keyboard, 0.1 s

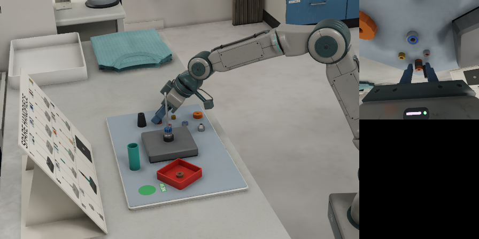R -107 817 1581, -62 77 16, -26 0 -97, 33. Base. Camera 852, -2 47 88, 100 5 0

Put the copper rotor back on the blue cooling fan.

-
